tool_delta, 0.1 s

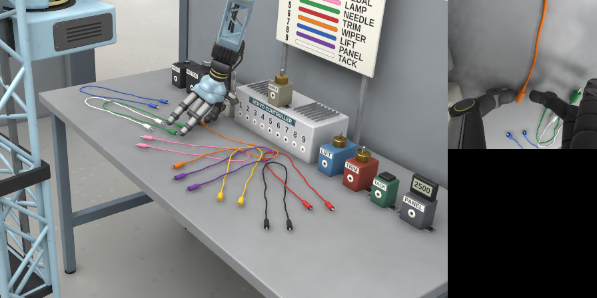R -34 857 1882, -26 96 11, -66 -10 -74, 24, tips 0 -25 158, 30 123 158, 0 23 160, -30 125 157. Camera 866, 2 45 89, 100 -4 0

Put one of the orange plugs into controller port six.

R502499507501500499499t500500500i500503497m500500500r500500500
